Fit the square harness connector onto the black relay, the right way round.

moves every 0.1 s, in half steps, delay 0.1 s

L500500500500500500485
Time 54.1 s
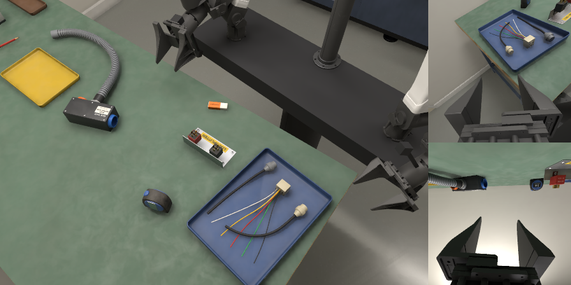C558 R450693433444529422579490439075 L580697332422554468469511594075

L496496496496506496500
L489490488491516487500
L479480479484526476500
L469474477479536470500
L461472483474546467500
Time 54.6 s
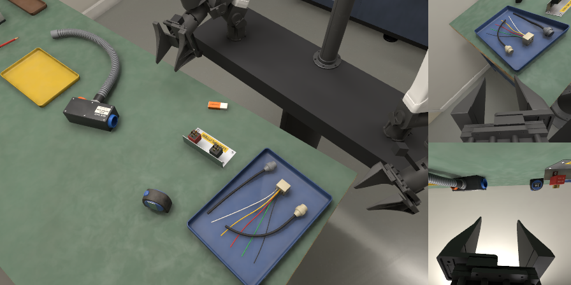C558 R450693433444529422579490439075 L578695330424560473481519596060

L456472493471550464500
L450472504467554463500
L447474515467556463500
L452476521467556465500
L457480524465556467500
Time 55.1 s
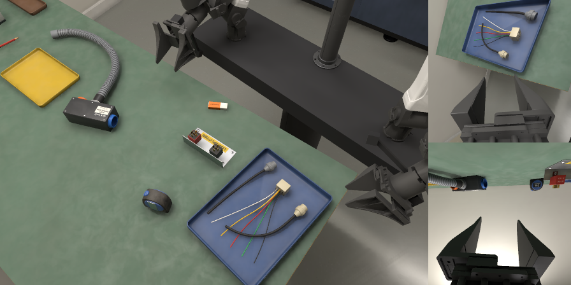C558 R450693433444529422579490439075 L567689330435575486529541586060

L461482529464558468500
L464484532462558469500
L467488535462558472500
L470492535462558472500
L472496535462560472500
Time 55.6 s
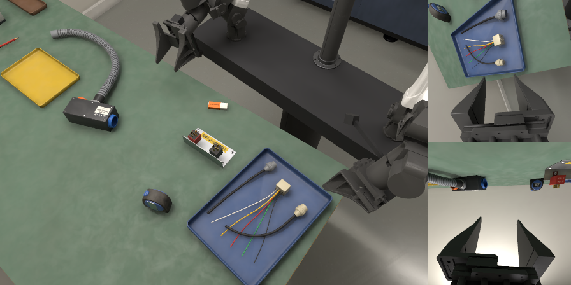C558 R450693433444529422579490439075 L558686337450586489573549548060

L473498532461560474500
L473504532462560475500
L474510534462558475500
L474514534460560476500
L475518533460560476500
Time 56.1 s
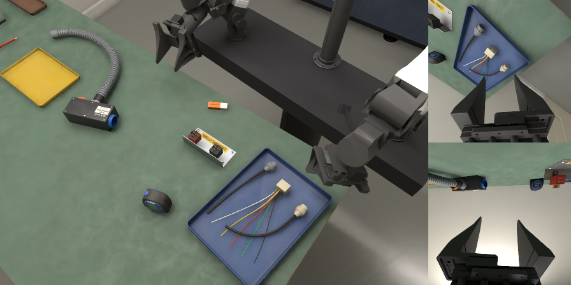C558 R450693433444529422579490439075 L552687345462591482592538494060

L473524530460558479500
L471530528459560480500
L473536527460556482500
L479542524464550484500
L485544519471540485500
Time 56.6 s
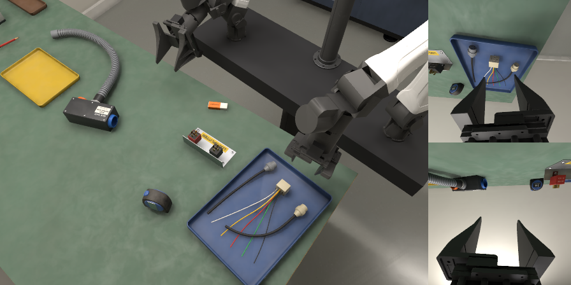C558 R450693433444529422579490439075 L545693351465589470582513444060

L487544512479530489500
L491534505486518493500
L496520501
hold
hold
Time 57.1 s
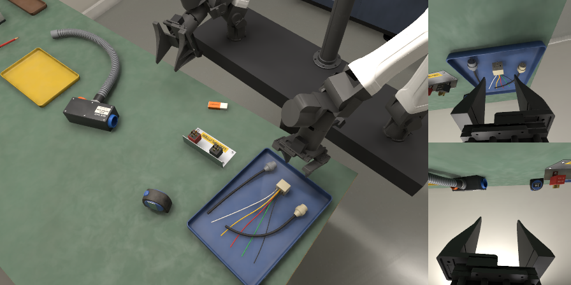C558 R450693433444529422579490439075 L543700353464586465571500429060

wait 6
L497514497501502499494
L492526494503500500500
L486540491504500502500
L483550483505500503500
L481552482
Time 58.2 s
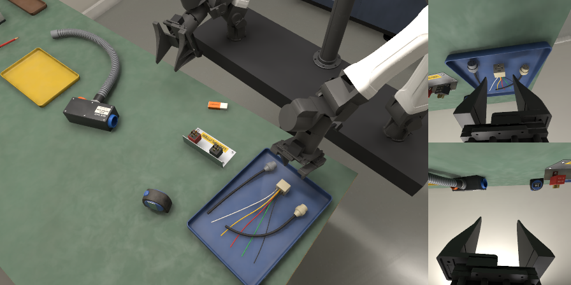C558 R450693433444529422579490439075 L541704352464587466571502429054

L481548485
L486538491
L492530491
hold
hold
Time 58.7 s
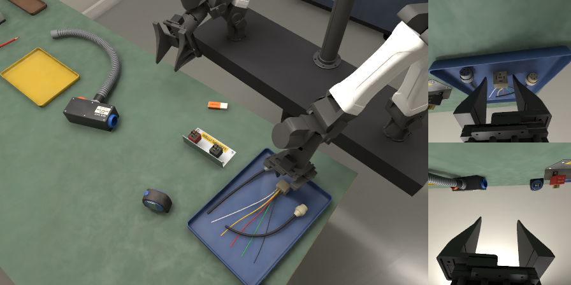C558 R450693433444529422579490439075 L537713349463587467571504429054

hold
L500504500
hold
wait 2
L500502500
L499502499500500500492
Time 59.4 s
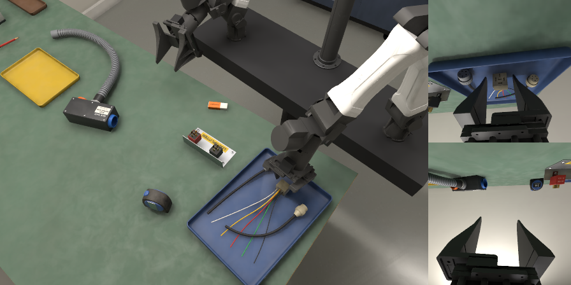C558 R450693433444529422579490439075 L537714349463587467571504430054

L495502491499496501500
L487502485497492503460
L484500485497492503460
L488498489497496503490
L493498493499498501490
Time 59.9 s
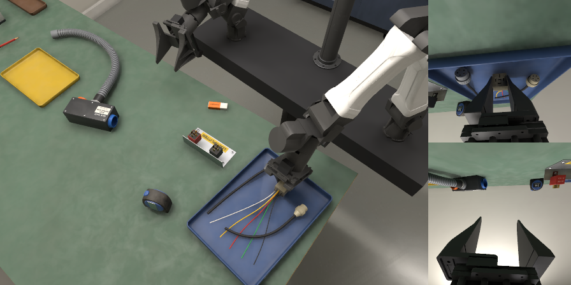C558 R450693433444529422579490439075 L536715347463586465573504432029

L496500493499498501490
hold
L495498494
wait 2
L496498493499498501525
L496496493
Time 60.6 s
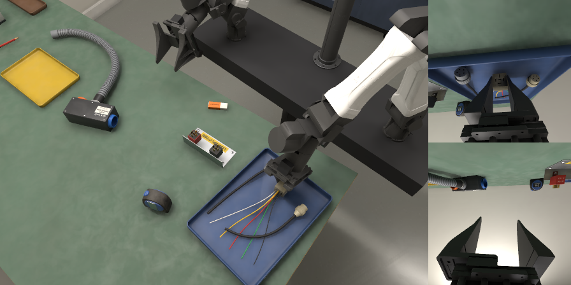C558 R450693433444529422579490439075 L536715347464586465573504432040

hold
hold
hold
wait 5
L492498491497500503492
L489500488497500503460
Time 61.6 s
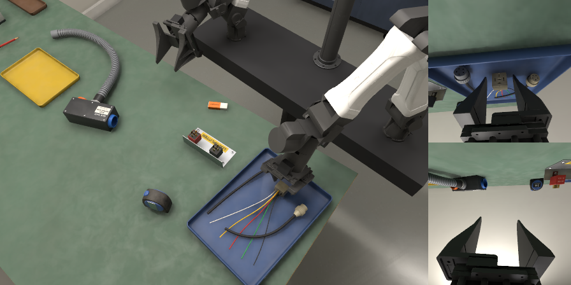C558 R450693433444529422579490439075 L536715347463586465573504432047

L489500488497500503460
L493500493499500501471
hold
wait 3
R487488479499498490480 L497474497
R474474459496498477500 L500446500
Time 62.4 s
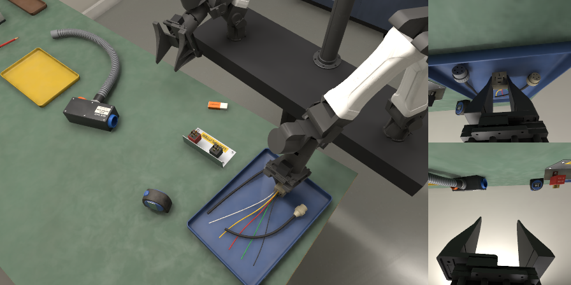C558 R450693433444529422579490439075 L535715346463586465573504432029

R462452432494498463500 L512414511
R461438420492498451500 L523394523
R467426409492498440500 L533380540497500503500
R477420408493498432500 L530374546496504504500
R494418412494500427500 L498368537488516505500
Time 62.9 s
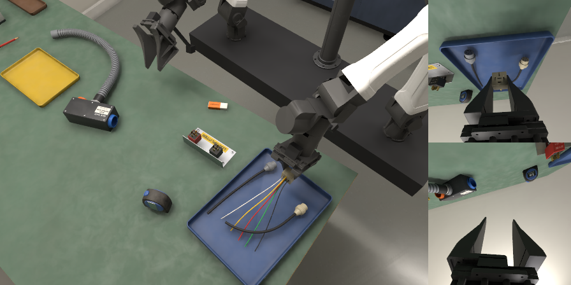C558 R443682418456541420572463442055 L539697351463586465573504432029

R508420421497504428500 L453368520478530509500
R521426430502506426500 L410380507468542512500
R528430438503508425500 L388396503461550516500
R536436444506510425500 L374418505455554516500
R541436450507512430500 L362434510452554518500
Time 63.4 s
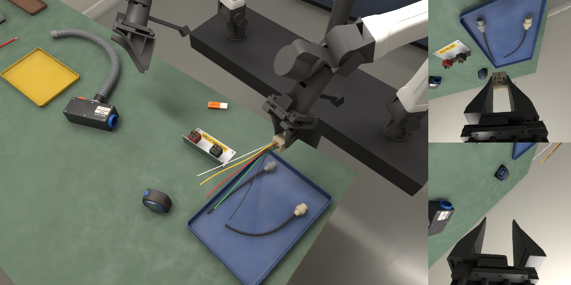C558 R446663400488560421531427440055 L525667356445574461550492414029

R545438455510514430500 L354452517448552519500
R546446462513514430500 L353468521446548521500
R547458466518516430500 L357486528443544521500
R549468468521516430500 L362498537442542522500
R549476470524518433500 L377508548439540525500
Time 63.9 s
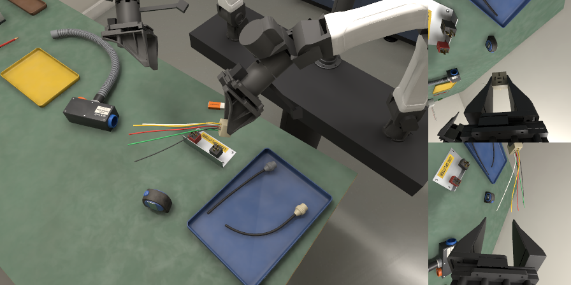C558 R457650391516568428480431431055 L493661360421548462517458411029

R547482472527518434500 L397522556437536526500
R546490473530520434500 L427544562436530524500
R541500471531520435500 L455560564436526524500
R540516475535520437500 L495564558439520525500
R538530477535520440500 L527556546446514524500
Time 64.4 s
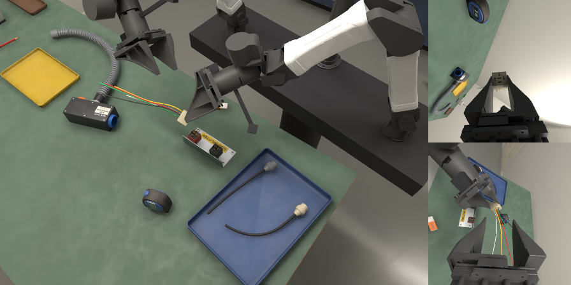C558 R467648385542567440441470425055 L474670374406514470508421439029

R537544481536518447500 L543540531459508520500
R538552485533516452500 L541524520472504517500
R533556492526510466500 L529510509
R527550500517506477500
R515534502
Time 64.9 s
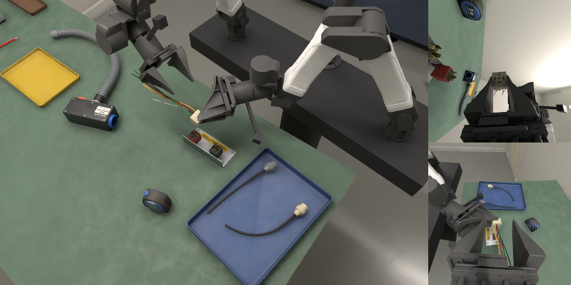C558 R475657382559563449429510430055 L481678380403496474514409460029

hold
hold
hold
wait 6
R497514500503500497500
R491530502504498496500
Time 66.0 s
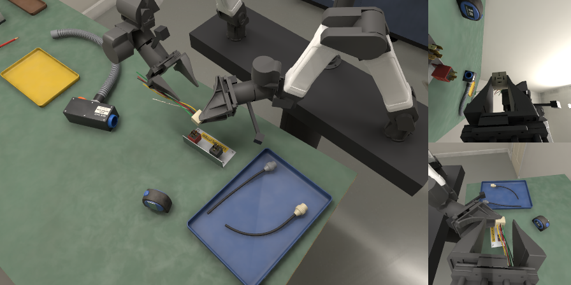C558 R476661383561562450428516432055 L481678380403496474515409460029

R490552504507494496500
R488566505510492496500
R501570499509492498500
R519568488506492498500
R527558482504496499500
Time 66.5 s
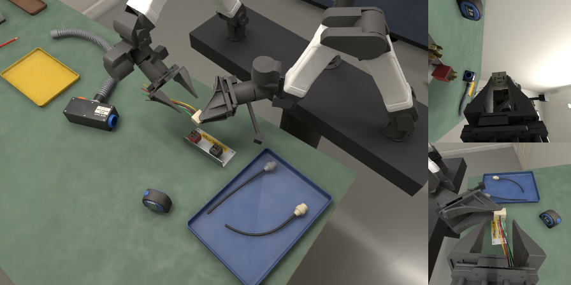C558 R476674383565563458433522429055 L481678380403496474515409460029

R534550478
R534540481
R526532485
R516522491
hold
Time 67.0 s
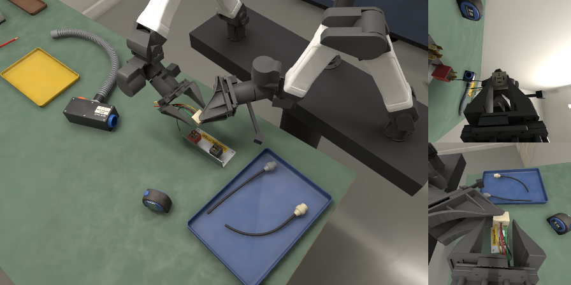C558 R482681379565563459434522429055 L481678379403496474515409460029

hold
hold
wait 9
R504506499504496499491
R503504497504494499460
R503502497503494500460
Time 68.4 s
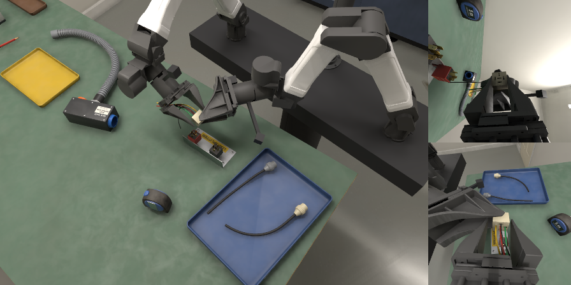C558 R482682379566564460434523428036 L481678379404496474515409460029

R504502499501496499470
hold
R503502500
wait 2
L501498504499502501530
hold
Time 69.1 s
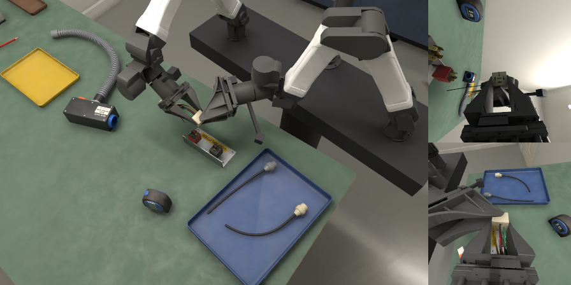C558 R482682378567564461435523427030 L481678379404496473515409460029

L500500503
hold
L512502508
L535506515
R506502500498494504500 L562512512502498496500
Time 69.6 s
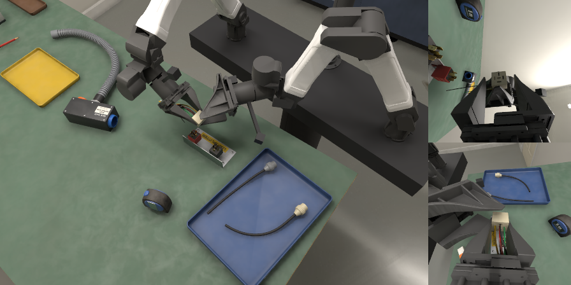C558 R482682378567564461435523427030 L482678379404495474515409460059

R513502499492486509500 L585512502504496489500
R520502501485474516500 L588514470512490481500
R525500502476464521500 L581522426523484472500
R530500503470458527500 L570530398532478467500
R531502505466452530500 L568534381538474464500
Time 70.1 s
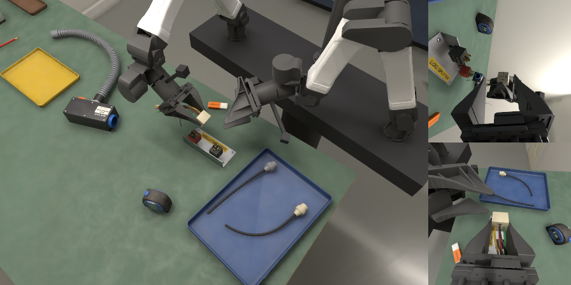C558 R485682378566567465445510417030 L499683375405509469506411455059

R529504506464448532500 L575536380540470464500
R527504506464446532500 L586530389545468466500
R525504507464446532500 L597524401549464470500
R525508507464446532500 L606512414550460475500
R522510507466444530500 L613500429551458479500
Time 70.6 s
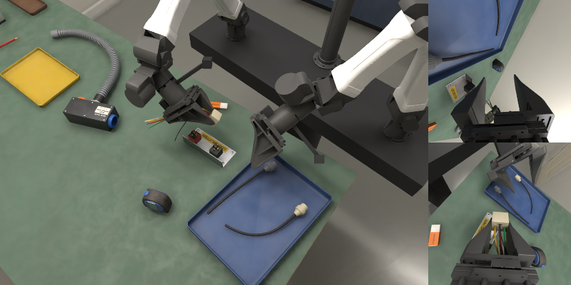C558 R492683380561573471484475404030 L517690349422546457498430428059

R517510507467444529500 L622494445552456483500
R512508505466444528500 L628490464552454486500
R510508505466444528500 L630488484550454487500
R508510503467442526500 L627482502550454490500
R507512502469440528500 L626474519550452493500
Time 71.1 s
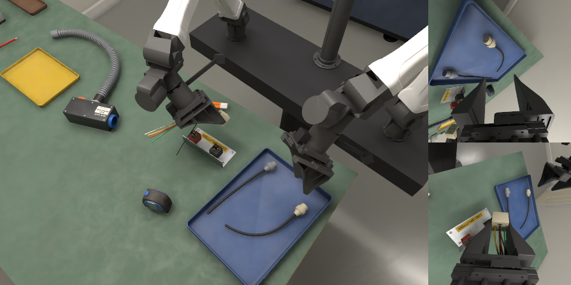C558 R495685382555580476534452419030 L545689337446574459520463409059

R507512502470440527500 L616470531547452496500
R506512500470440527500 L601470539541456495500
R500512497469440525500 L580474539534464496500
R499510496470440524500 L557480535526472499500
R496510493472440525500 L535486525517482501500
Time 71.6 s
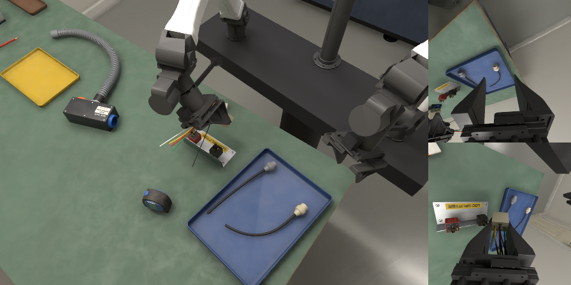C558 R496687382548586480575448459030 L571684343464589472551494414059

R498508489473438524500
R495508486473438524500 L505494503
R495506483473438524500 L500496500
R495506483476438524500
R496506477476438524500
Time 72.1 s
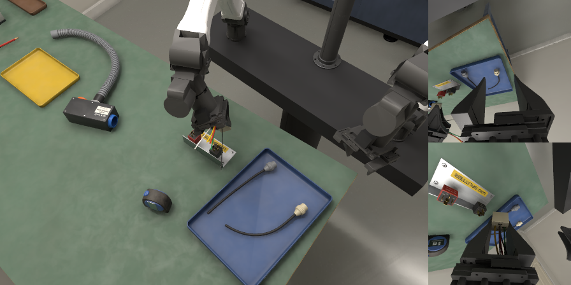C558 R495689380539590483592464517030 L575683346466591476557500418059

R496504474475436523500
R497504473477436523500
R499506472477438523500
R502510472480442520500
R503514476485454516500
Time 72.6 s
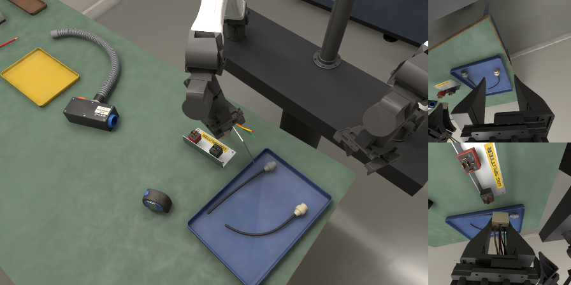C558 R494690375531593483577485562030 L575683346466591476557500418059

R501518480489466512500
R499520487494480508500
hold
R501512499500496500500
R501508499500498500500
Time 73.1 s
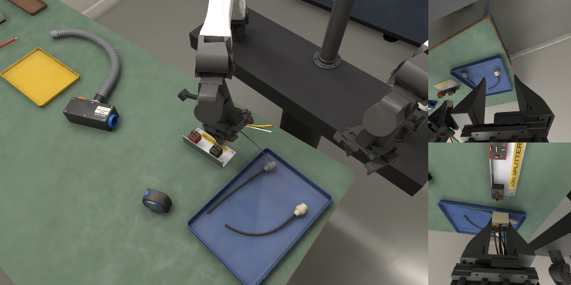C558 R494693371527595483561497579030 L575683346466591476557500418059

hold
hold
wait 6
R478518509504496507500
R458530516505496512500
R464534513505494506500
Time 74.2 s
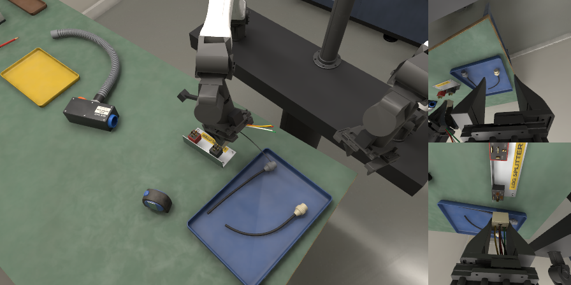C558 R493694372526595483560498580030 L575683346466591476557500418059

R478532506504496499500
R492526499502498496500
R497520497499498496500
hold
R500508497
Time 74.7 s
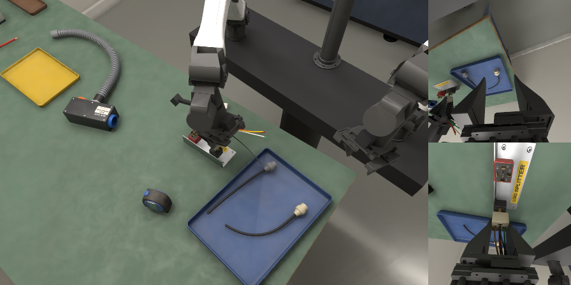C558 R488700374525596487558496582030 L575683346466591476557500418059

R499506499
hold
hold
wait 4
R501510499500500497500
R503514497500498494500
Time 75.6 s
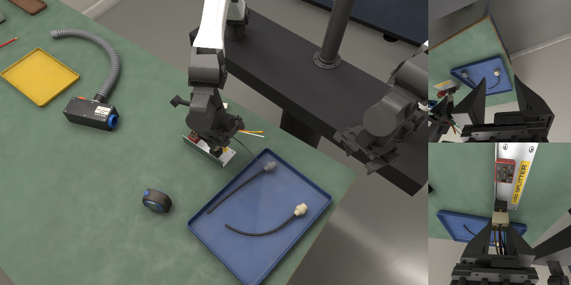C558 R488700373525596486558496582030 L575683346466591476557500418059

R503516497499498493500
R502514496499500493500
R501516499502500496500
R501522501504500496500
R503538513510500496500
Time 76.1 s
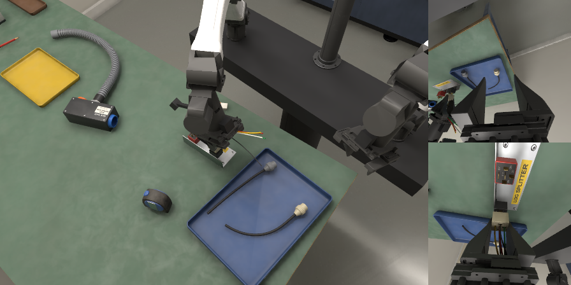C558 R489702373529595486557495582030 L575683346466591476557500418059

R507558526517500495500
R506584543527500495500
R512608556534500494500
R509612559537502494500
R508608560
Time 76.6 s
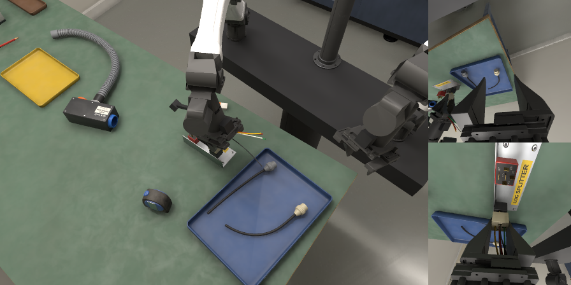C558 R489703373529595488556494583030 L575683346466591476557500418059

R509608559
hold
R508612560
R507630568539502495500
R508652581546502497500
R510674596553502496500
R507694611561504494500
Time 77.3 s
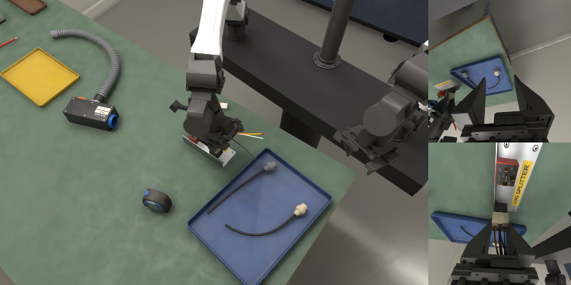C558 R489704374529595488555494583030 L575683346466591476557500418059

R511712627570502494500
R513718638573502494500
R511716642573502494500
R512712637
R500500500500500500500 L500500500500500500500
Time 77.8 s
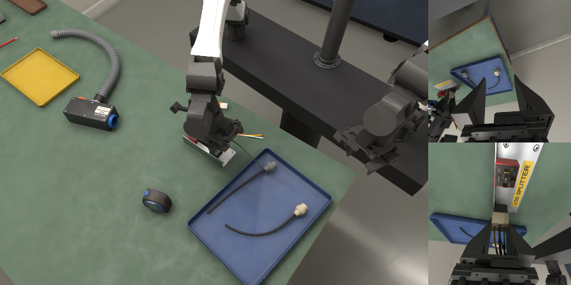C558 R489706375529595490556492583030 L575683346466591476557500418059

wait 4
R499488501497500503500
R499462487490500504500
R497436479481500503500
R498412470474500504500
R500408470
R498406470474500504500
hold
R500406470
hold
